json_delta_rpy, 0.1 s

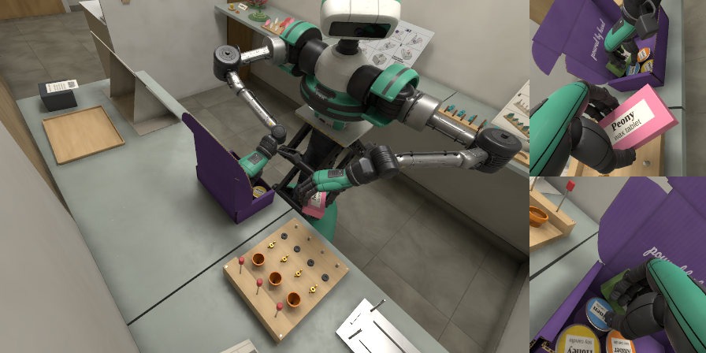R 521 58 885, 38 4 -93, 92 9 38, 14, tips 15 32 124, 21 61 125, 4 61 125, -12 62 122, -28 64 109. L 423 261 974, 16 0 -99, -54 84 -8, 52, tips 15 -14 125, 21 -81 126, 4 -81 125, -12 -80 122, -27 -75 109. Base. Camera 903 476 1574, -51 -45 -73, -74 67 11

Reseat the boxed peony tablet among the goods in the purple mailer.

{"right": {"position": {"x": 2.9, "y": -0.7, "z": 0.0}}, "left": {"grip": 0.39}}
